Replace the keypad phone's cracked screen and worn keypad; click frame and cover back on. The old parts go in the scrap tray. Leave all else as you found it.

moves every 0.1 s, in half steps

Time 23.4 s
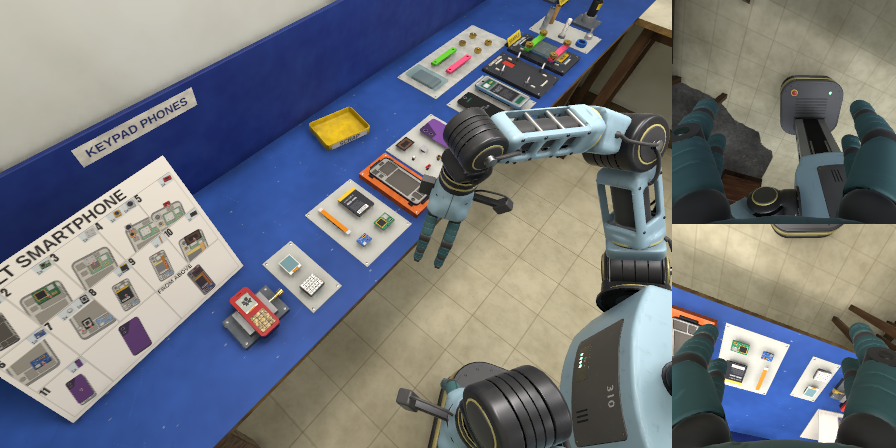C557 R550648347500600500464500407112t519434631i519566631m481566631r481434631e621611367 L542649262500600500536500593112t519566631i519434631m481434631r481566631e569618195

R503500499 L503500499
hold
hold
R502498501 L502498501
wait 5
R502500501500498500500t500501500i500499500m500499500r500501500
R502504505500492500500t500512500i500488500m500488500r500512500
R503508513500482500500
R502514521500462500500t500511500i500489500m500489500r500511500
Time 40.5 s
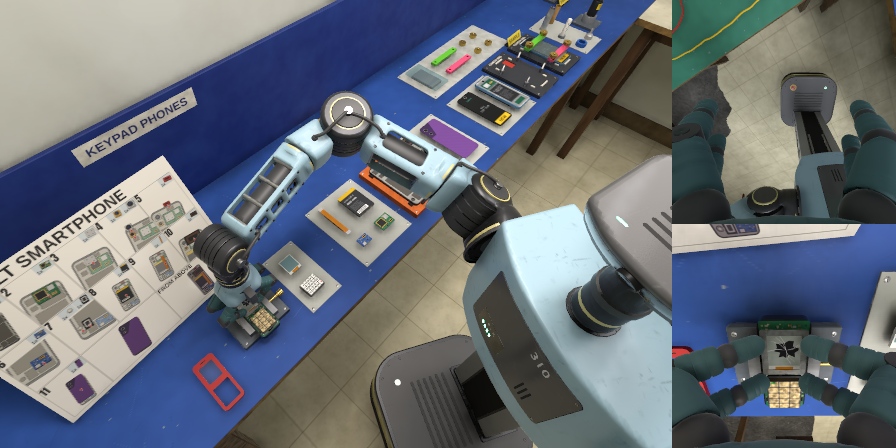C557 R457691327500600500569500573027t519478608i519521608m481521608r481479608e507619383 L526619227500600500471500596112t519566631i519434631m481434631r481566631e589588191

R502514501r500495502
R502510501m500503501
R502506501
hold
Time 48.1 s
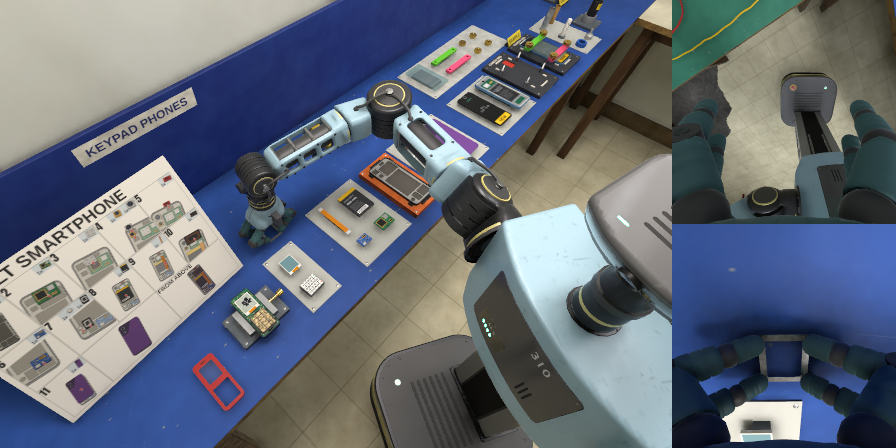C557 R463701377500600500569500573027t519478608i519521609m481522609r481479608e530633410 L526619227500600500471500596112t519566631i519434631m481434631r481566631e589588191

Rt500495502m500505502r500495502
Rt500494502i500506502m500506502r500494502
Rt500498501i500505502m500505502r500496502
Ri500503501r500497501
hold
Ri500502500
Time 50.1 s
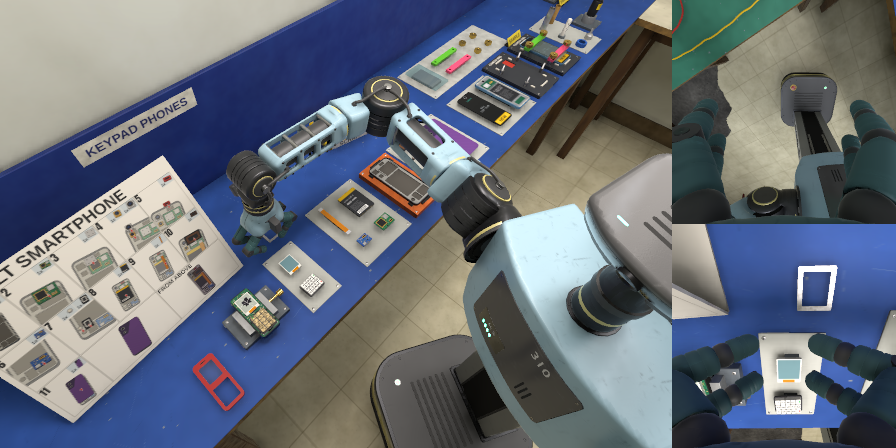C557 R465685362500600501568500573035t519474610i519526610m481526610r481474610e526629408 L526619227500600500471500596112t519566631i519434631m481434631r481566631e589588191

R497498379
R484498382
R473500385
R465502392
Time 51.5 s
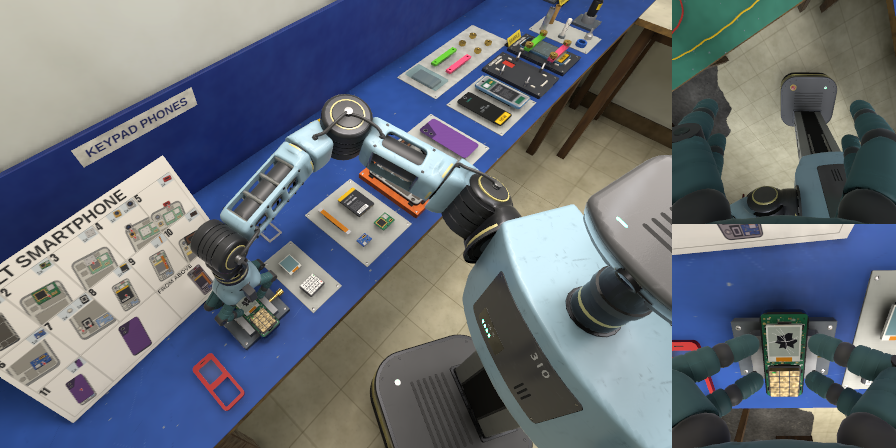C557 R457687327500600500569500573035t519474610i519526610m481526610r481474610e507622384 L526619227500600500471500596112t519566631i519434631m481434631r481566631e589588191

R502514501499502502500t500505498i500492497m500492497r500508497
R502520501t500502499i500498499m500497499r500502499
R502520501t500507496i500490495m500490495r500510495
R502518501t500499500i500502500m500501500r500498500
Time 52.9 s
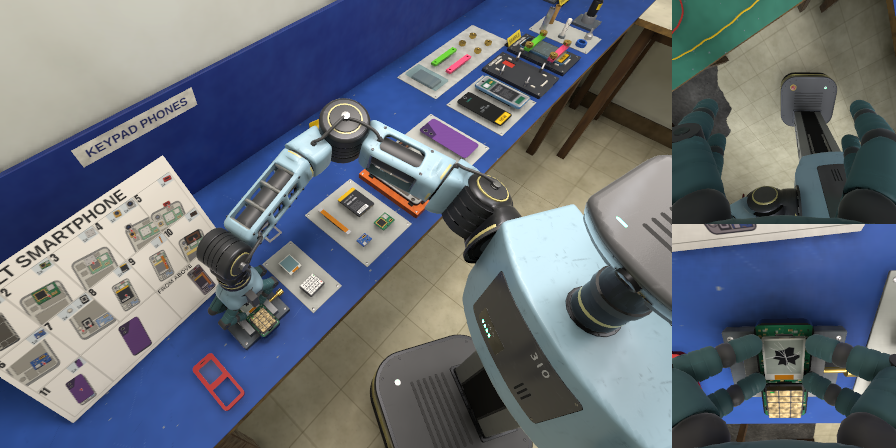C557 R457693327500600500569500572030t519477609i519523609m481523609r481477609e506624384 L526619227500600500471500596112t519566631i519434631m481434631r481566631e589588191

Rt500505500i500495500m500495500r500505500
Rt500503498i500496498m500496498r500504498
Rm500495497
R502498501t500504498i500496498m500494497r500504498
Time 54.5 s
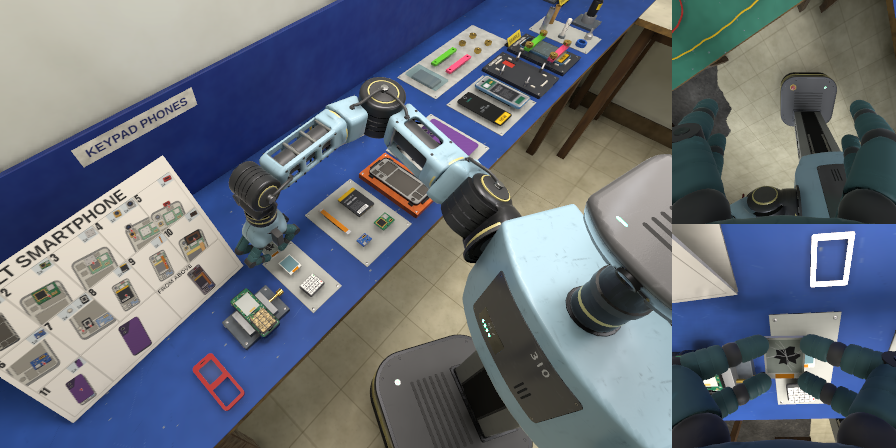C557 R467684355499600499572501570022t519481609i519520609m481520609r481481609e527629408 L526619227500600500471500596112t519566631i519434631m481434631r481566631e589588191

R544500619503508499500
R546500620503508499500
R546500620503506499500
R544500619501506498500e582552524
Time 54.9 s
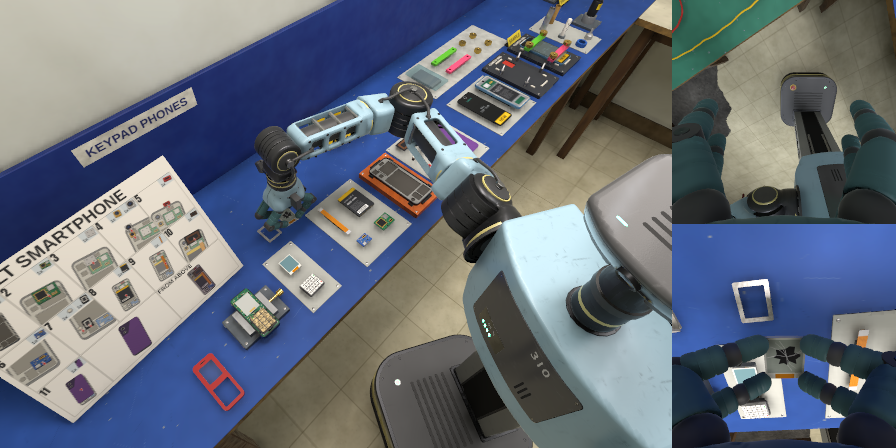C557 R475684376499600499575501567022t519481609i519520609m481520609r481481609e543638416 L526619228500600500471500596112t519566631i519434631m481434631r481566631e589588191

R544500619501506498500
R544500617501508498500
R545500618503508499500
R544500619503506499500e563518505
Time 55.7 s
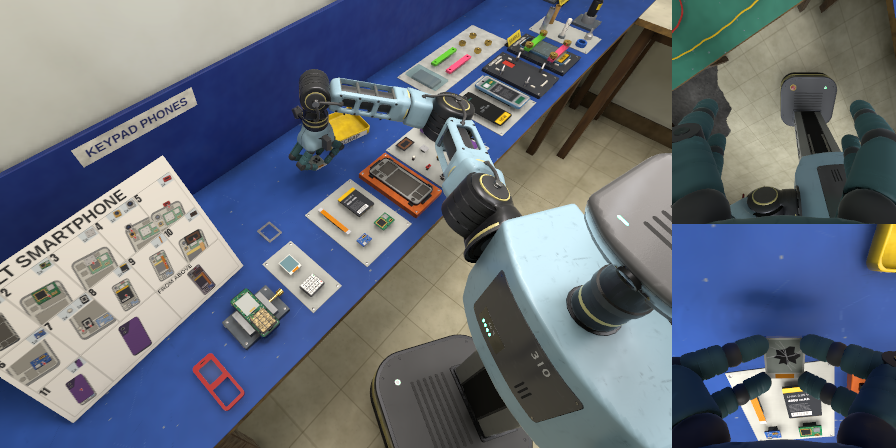C557 R492685422500600499580501560022t519481609i519520609m481520609r481481609e567645420 L526619228500600500471500596112t519566631i519434631m481434631r481566631e589588191

R544498619503506499500e531482500
R544498619503506499500e518488500
R544500619503506499500e509492500
R544514617e503498499
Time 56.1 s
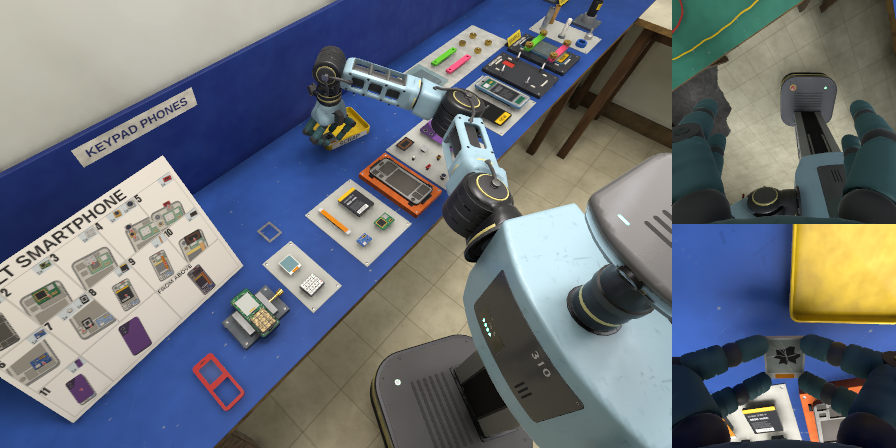C557 R499685444500600499582501557022t519481609i519520609m481519609r481481609e570643420 L526619228500600500471500596112t519566631i519434631m481434631r481566631e589588191

R542530607502504501500
R531548579
R518558548504502500500
R510554521
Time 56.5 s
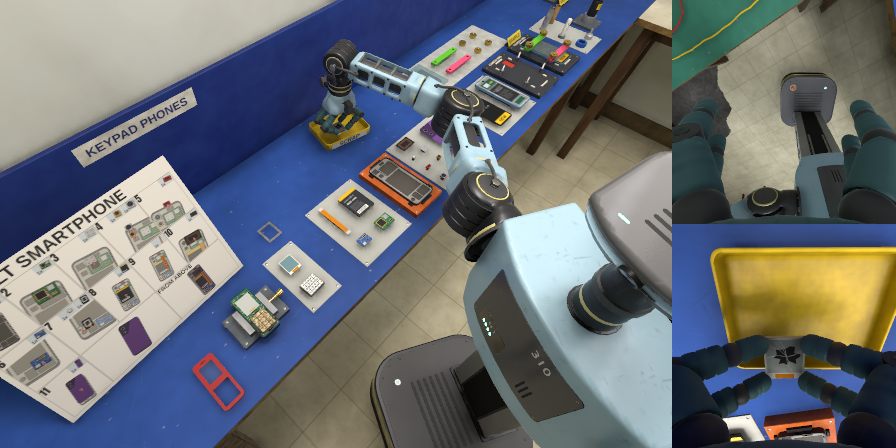C557 R505691458500600498584501555022t519481609i519520609m481519609r481481609e570643420 L526619228500600500471500596112t519566631i519434631m481434631r481566631e589588191

R504542506
R504530502
R502520501
R503514499
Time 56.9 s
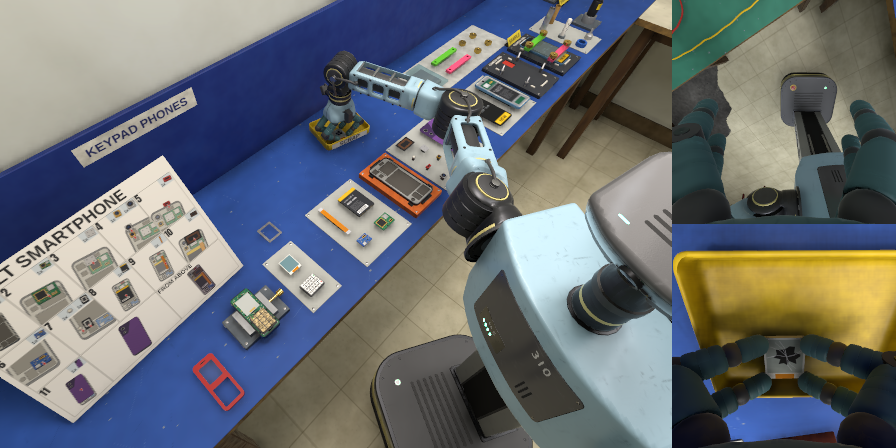C557 R505699460500600500584500555022t519481609i519520609m481519609r481481609e570644420 L526619228500600500471500596112t519566631i519434631m481434631r481566631e589588191

R501508498
Rm500489494r500511492
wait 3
Rt500506497i500490494m500491496r500509495
Rt500502499i500497498m500497499r500503498
Rt500499500i500501500m500501500r500499500
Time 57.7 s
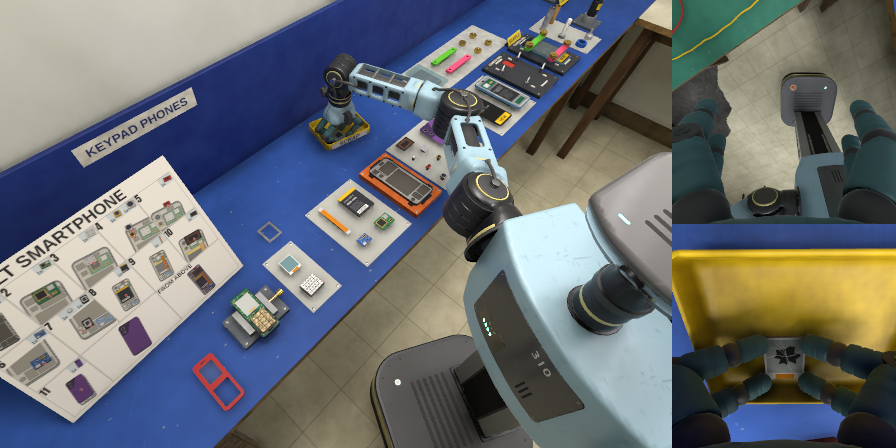C557 R505700460500600500584500555022t519481609i519520609m481520609r481481609e570644420 L526619228500600500471500596112t519566631i519434631m481434631r481566631e589588191

Rt500496500i500504500m500504500r500496500
R503498499
hold
Rt500498500r500498500
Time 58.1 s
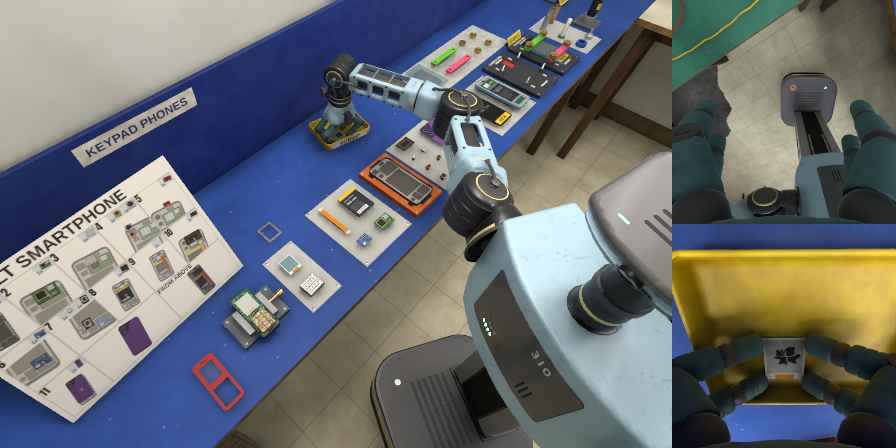C557 R505700460500600500584500555028t519478609i519523609m481522609r481478609e570644420 L526619228500600500471500596112t519566631i519434631m481434631r481566631e589588191

hold
Rr500499500
hold
R503496499
R503490499
R501482498
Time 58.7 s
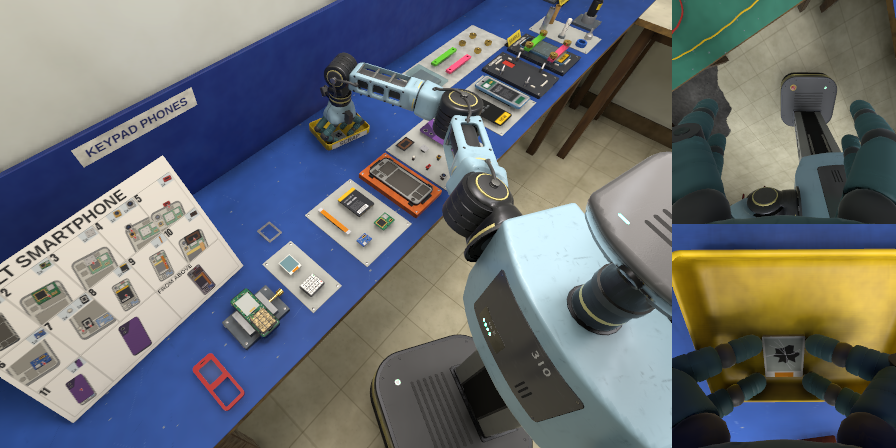C557 R505700460500600500584500555031t519477609i519523609m481523609r481477609e570644420 L526619228500600500471500596112t519566631i519434631m481434631r481566631e589588191

R501464498e495502502
R499448493
R495434470500498500500
R489430443500496500500
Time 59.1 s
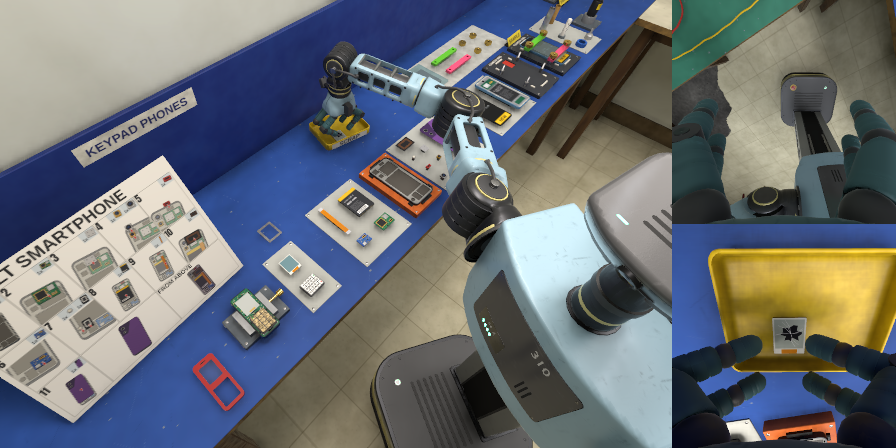C557 R505692459500600500583500555031t519477609i519523609m481523609r481477609e571643420 L526619228500600500471500596112t519566631i519434631m481434631r481566631e589588191

R481444414500494500500
R474466392500494500500e507504499
R472486380498492499500e503508499
R470496374498492499500e496506500
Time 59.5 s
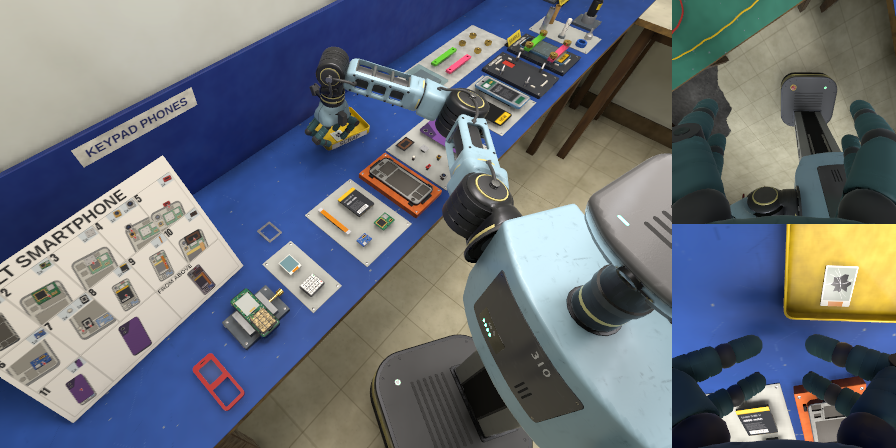C557 R500684441500600501581499558031t519477609i519523609m481523609r481477609e572643419 L526619227500600500471500596112t519566631i519434631m481434631r481566631e589588191

R470500374497492501500e488502501
R470500374497492501500e481500502
R472500375497492501500e472500502
R473498374497492501500
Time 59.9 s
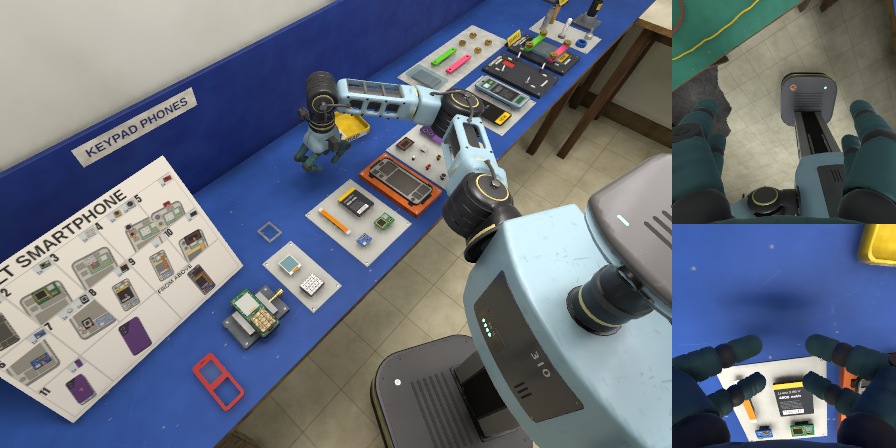C557 R494684419500600501578500562031t519477609i519523609m481523609r481477609e570643420 L526619228500600500471500596112t519566631i519434631m481434631r481566631e589588191

R471498373497492501500
R471498373497492501500
R470500374496492498500
R472500375498492499500
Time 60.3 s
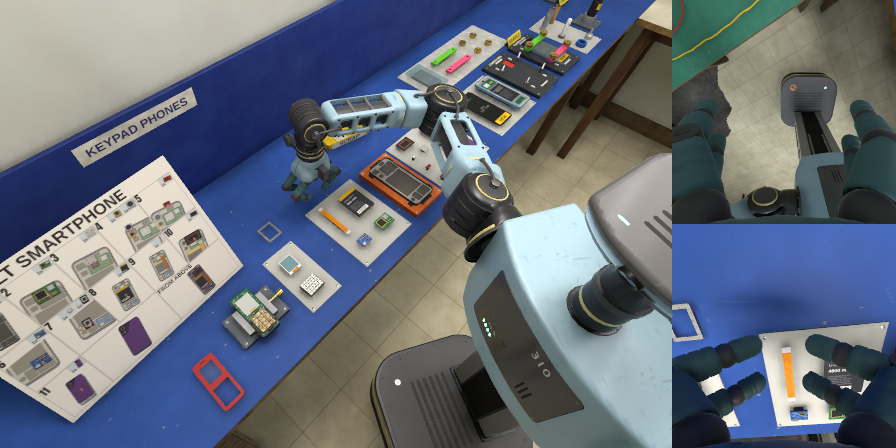C557 R489684397500600501575500566031t519477609i519523609m481523609r481477609e561641420 L526619228500600500471500596112t519566631i519434631m481434631r481566631e589588191

R470500374498492499500
R471500373497492501500
R471500373497492501500
R472502375497492501500
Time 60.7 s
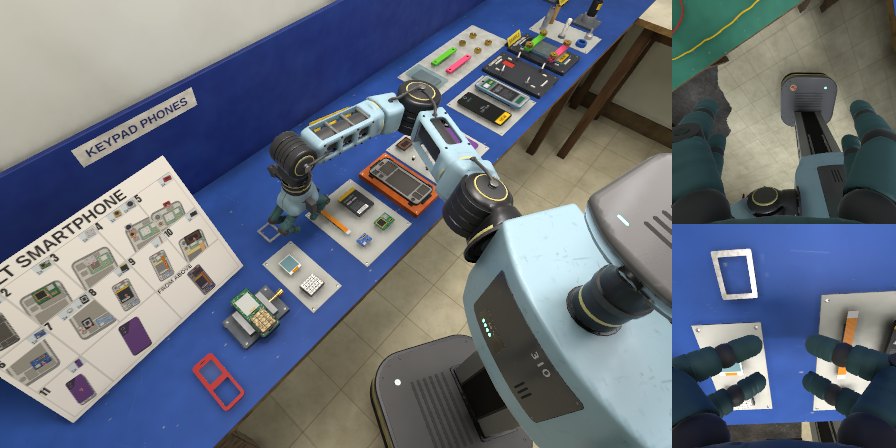C557 R482684372500600501571499570031t519477609i519523609m481523609r481477609e545637417 L526619228500600500471500596112t519566631i519434631m481434631r481566631e589588191

R473512381497494501500
R477526392497494501500
R484536422
R492540453
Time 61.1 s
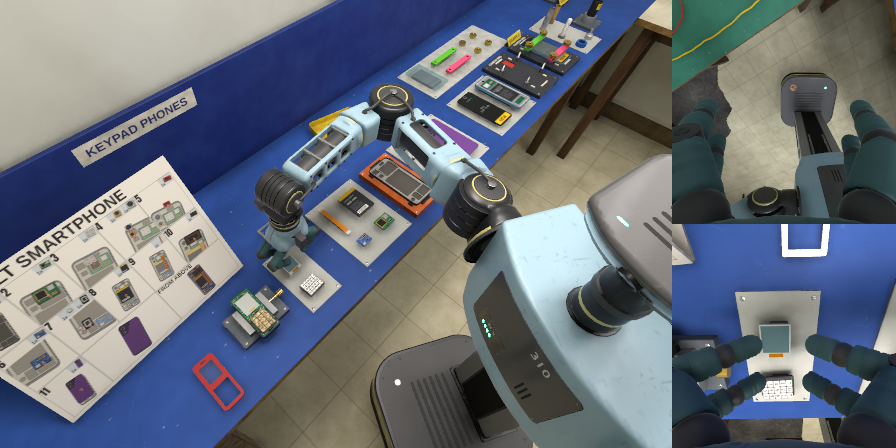C557 R478689354500600501569499572031t519477609i519523609m481523609r481477609e531635411 L526619227500600500471500596112t519566631i519434631m481434631r481566631e589588191

R497528480
R501514494
hold
hold
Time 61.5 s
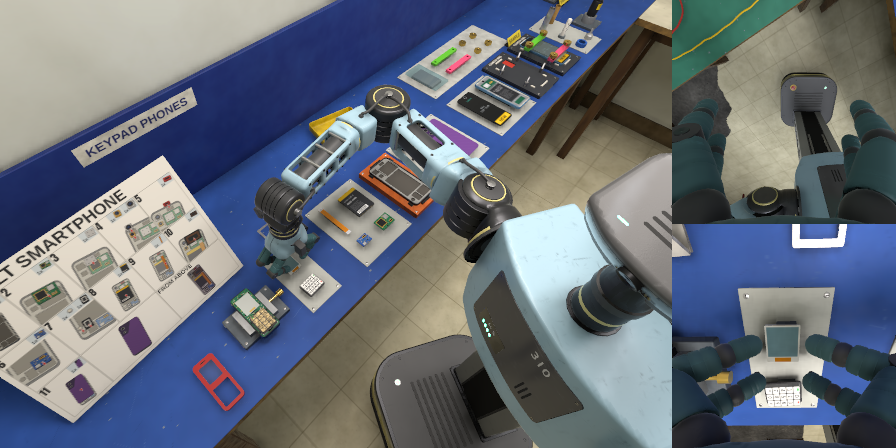C557 R478692353500600500569500572031t519477609i519523609m481523609r481477609e529635410 L526619227500600500471500596112t519566631i519434631m481434631r481566631e589588191

hold
hold
R501498498
R502498496
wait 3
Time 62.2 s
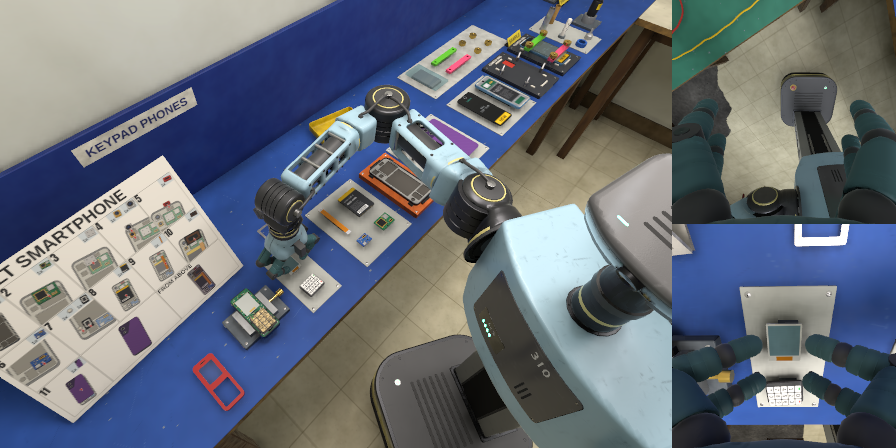C557 R478692353500600500569500572031t519477609i519523609m481523609r481477609e529635410 L526619227500600500471500596112t519566631i519434631m481434631r481566631e589588191

R502510501
R502520501500498500500
R502526501e496496498 Le498502499
R502526501
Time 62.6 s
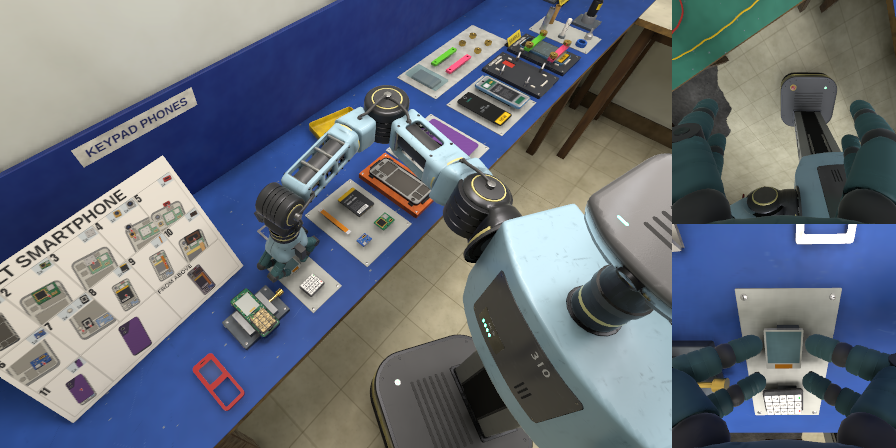C557 R478696353500600500568500573031t519477609i519523609m481523609r481477609e529635410 L526619227500600500471500596112t519566631i519434631m481434631r481566631e589588191

R500520500
R502516501
hold
hold
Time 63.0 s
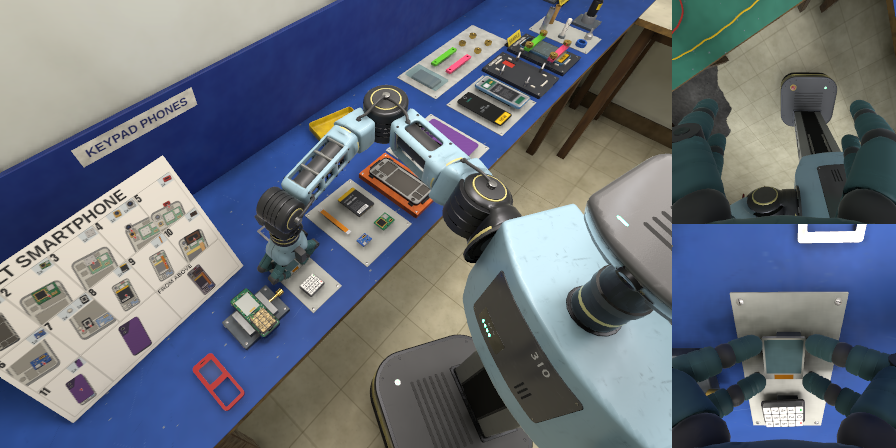C557 R478698353500600500568500573031t519477609i519523609m481523609r481477609e528635409 L526619227500600500471500596112t519566631i519434631m481434631r481566631e589588191

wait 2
Rt500505500i500495500m500495500r500505500
hold
Ri500495500m500495500
Rt500502499i500496498m500496498r500504498
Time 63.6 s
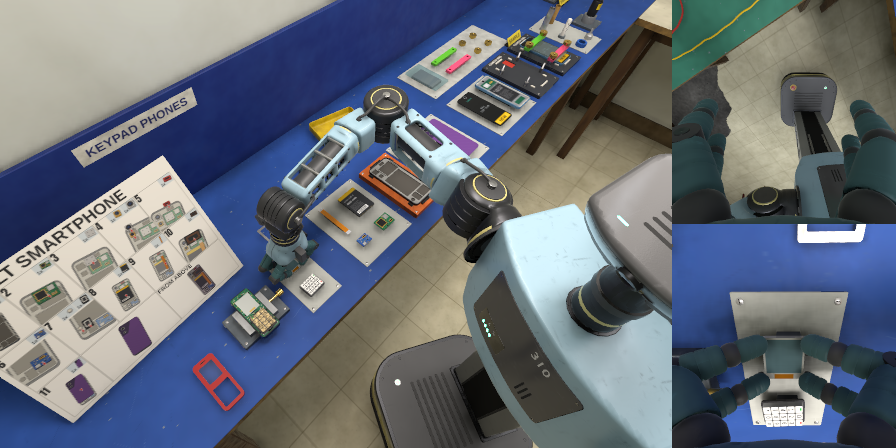C557 R478698353500600500568500573023t519481609i519520609m481520609r481481609e529635409 L526619227500600500471500596112t519566631i519434631m481434631r481566631e589588191

R501498498t500503498i500495497m500495497r500505497
R501496498t500504498i500494497m500494497r500506497
R503488499r500507497
R503480499t500505497i500493496m500493496r500507496
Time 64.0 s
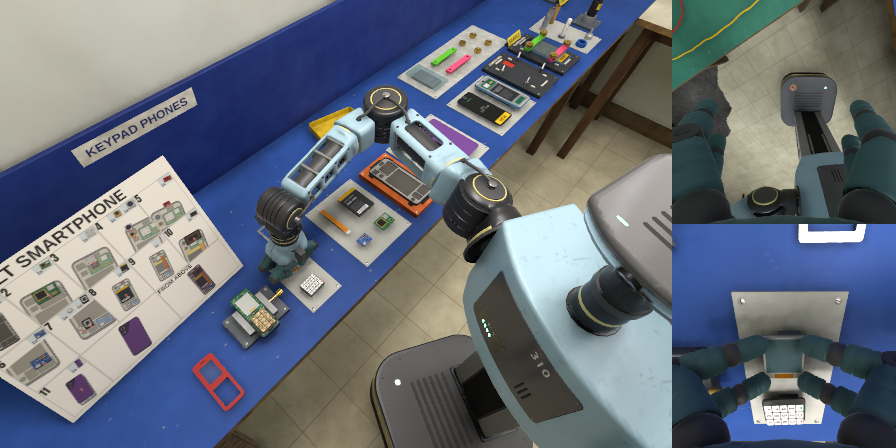C557 R477698353500600500568500573022t519481609i519519609m481519609r481481609e528635409 L526619227500600500471500596112t519566631i519434631m481434631r481566631e589588191

R501470498i500492496m500492496r500508496
R497456496i500491495m500491495r500508495
R486446479t500506497r500509495
R467444454t500506496i500490494m500490494r500510494
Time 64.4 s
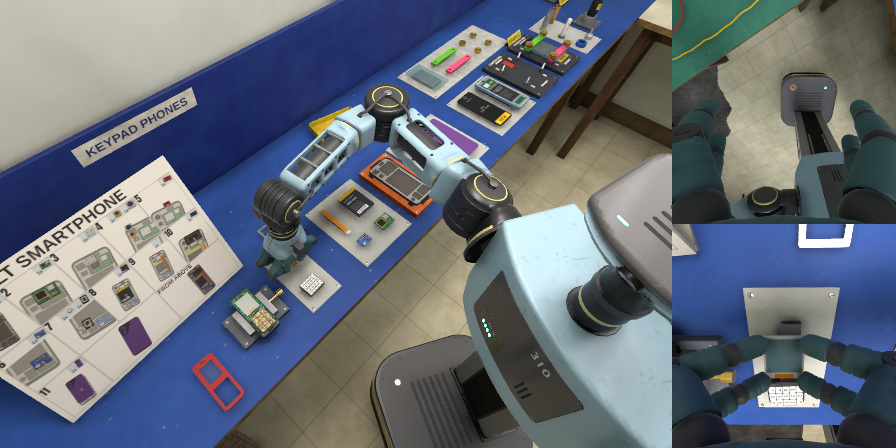C557 R477691352500600500568500573022t519481609i519519609m481519609r481481609e528634409 L526619228500600500471500596112t519566631i519434631m481434631r481566631e589588191

R449454429t500507496
R435472413i500489493m500489493r500511493
R433492407i500488493m500488493r500512493
R434508410t500508495i500488492m500487492r500512492
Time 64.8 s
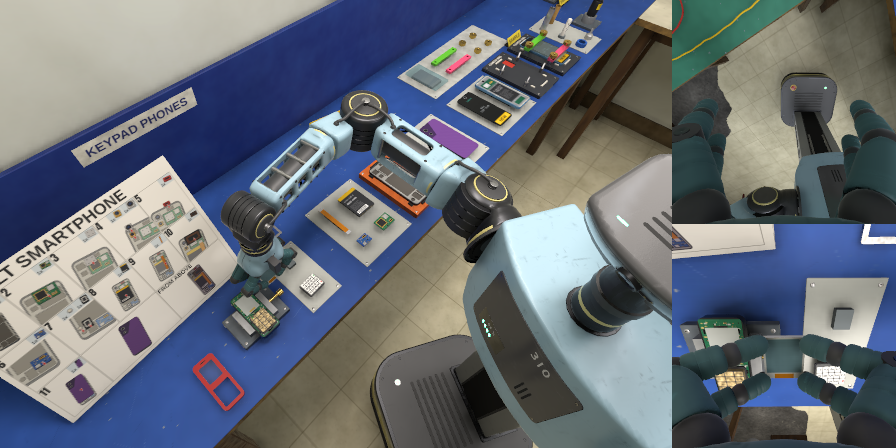C557 R467685340500600500568500573022t519481609i519519609m481519609r481481609e514630397 L526619227500600500471500596112t519566631i519434631m481434631r481566631e589588191

R446520425
R463530450e463502445
R481528472i500487492r500513492e482502470
R494518490
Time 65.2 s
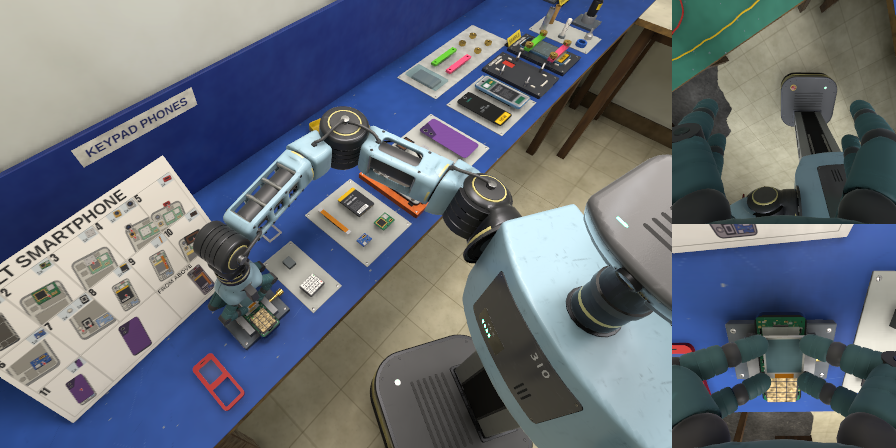C557 R458689327501600500568499573022t519481609i519519609m481519609r481481609e506630386 L526619227500600500471500596112t519566631i519434631m481434631r481566631e589588191

hold
hold
hold
R502506501500502500500
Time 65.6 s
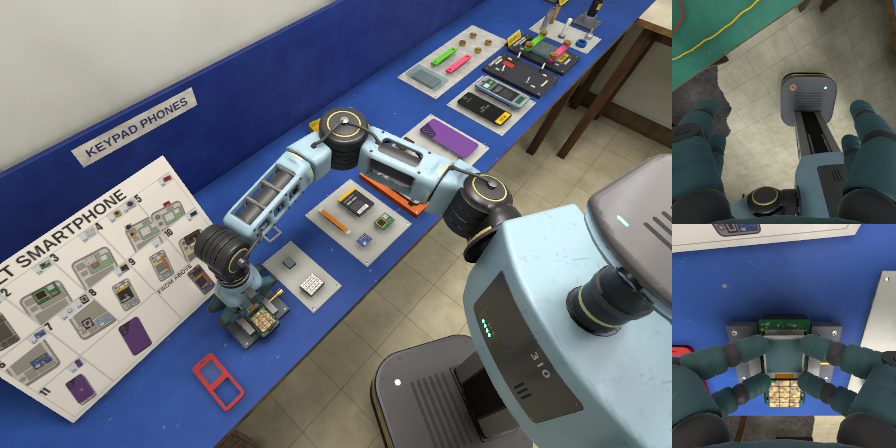C557 R457690327500600500568500573022t519481609i519519609m481519609r481481609e506630386 L526619227500600500471500596112t519566631i519434631m481434631r481566631e589588190

R502510501
R502512501
R502510501
R502508501
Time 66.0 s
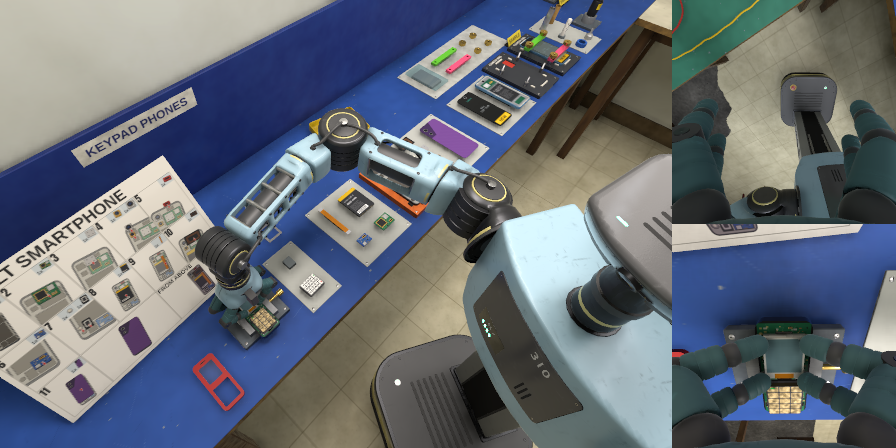C557 R457692327500600500569500572022t519481609i519519609m481519609r481481609e506631386 L526619227500600500471500596112t519566631i519434631m481434631r481566631e589588190

R503506499
R503504499
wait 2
R502500501t500506496i500490494m500490494r500510494
Rt500502499i500497498m500496498r500503498
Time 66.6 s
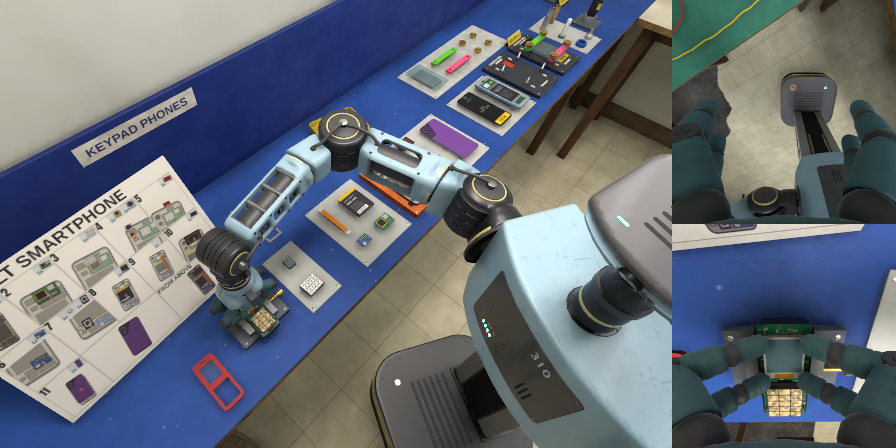C557 R457693327500600500569500572022t519481609i519519609m481519609r481481609e506631386 L526619227500600500471500596112t519566631i519434631m481434631r481566631e589588190

R502498501t500499500i500501500m500501500r500499500
R502496501t500496500i500504500m500504500r500496500
R502490501
R503482499m500504500
R506470496r500498500
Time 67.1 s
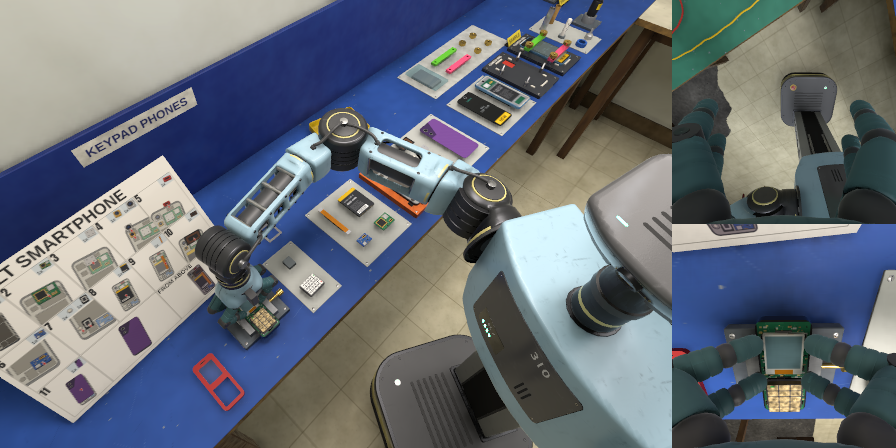C557 R457691327500600500569500572029t519477609i519523609m481523609r481477609e506631386 L526619227500600500471500596112t519566631i519434631m481434631r481566631e589588191

R513460488t500499500
R532462473
R547472457
R550490456
